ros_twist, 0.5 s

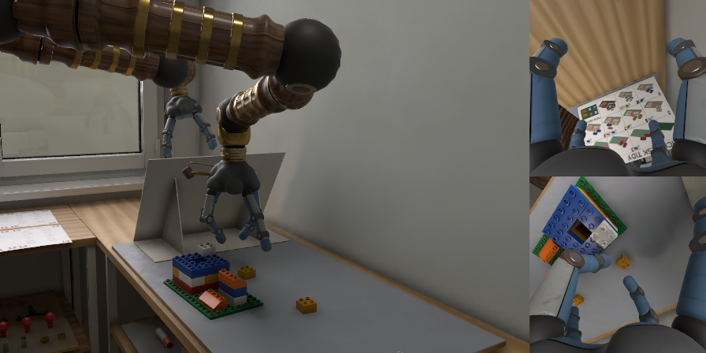R 582 -28 121, 0 0 -100, 100 9 0, 37, tips 0 -28 179, 136 0 165, -1 29 178, -134 0 167. L 725 556 253, 10 -23 -97, 92 38 0, 195, tips 0 110 179, 110 0 179, 0 -110 179, -110 0 179. Base. Camera 33 -1056 469, 52 84 -18, 85 -52 2

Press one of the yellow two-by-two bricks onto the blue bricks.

right_twist: {linear: {x: 0.055, y: -0.019, z: -0.115}, angular: {x: 0.00, y: -0.01, z: 0.02}}
right_gripper: {position: 0.039}
right_thumb: {thumb_x: 0.000, thumb_y: -0.002, thumb_z: -0.001}
right_index: {index_x: 0.006, index_y: 0.000, index_z: -0.006}
right_middle: {middle_x: 0.002, middle_y: 0.001, middle_z: 0.000}
right_ring: {ring_x: -0.010, ring_y: 0.000, ring_z: -0.007}
left_twist: {linear: {x: 0.000, y: 0.000, z: 0.000}, angular: {x: 0.00, y: 0.00, z: 0.00}}
left_gripper: {position: 0.195}
left_thumb: {thumb_x: 0.000, thumb_y: 0.000, thumb_z: 0.000}
left_index: {index_x: 0.000, index_y: 0.000, index_z: 0.000}
left_middle: {middle_x: 0.000, middle_y: 0.000, middle_z: 0.000}
left_ring: {ring_x: 0.000, ring_y: 0.000, ring_z: 0.000}
cmd_vel: {linear: {x: 0.000, y: 0.000}, angular: {z: 0.000}}
